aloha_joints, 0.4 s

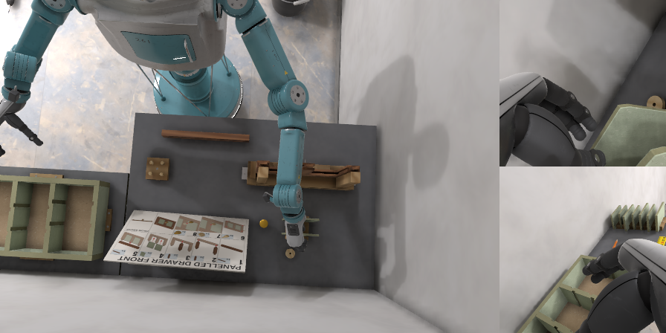R joints 38 39 -3 141 16 -115 113, 486 -339 1165, 78 29 -55, 26 -96 -13, 96, tips 15 -12 123, 21 106 124, 4 106 125. L joints 69 35 -47 47 29 -54 3, 692 476 950, 5 42 -90, -100 0 -5, 22, tips 15 -28 125, 24 -65 126, 6 -65 125. Torso joints 330. Base. Camera 637 298 2244, -12 0 -99, -5 100 0
[1.208, 0.611, -0.822, 0.820, 0.509, -0.942, 0.053, 0.23, 0.015, -0.028, 0.125, 0.024, -0.065, 0.126, 0.006, -0.065, 0.125, 0.661, 0.685, -0.053, 2.460, 0.281, -2.005, 1.977, 1.00, 0.015, -0.012, 0.123, 0.021, 0.106, 0.124, 0.004, 0.106, 0.125, 0.330, 0.000, 0.000, 0.000]

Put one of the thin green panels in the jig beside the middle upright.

[1.176, 0.579, -0.824, 0.744, 0.490, -0.858, 0.058, 0.23, 0.015, -0.028, 0.125, 0.024, -0.065, 0.126, 0.006, -0.065, 0.126, 0.662, 0.685, -0.053, 2.460, 0.281, -2.006, 1.977, 1.00, 0.015, -0.012, 0.123, 0.021, 0.106, 0.124, 0.004, 0.106, 0.125, 0.330, 0.000, 0.000, 0.000]
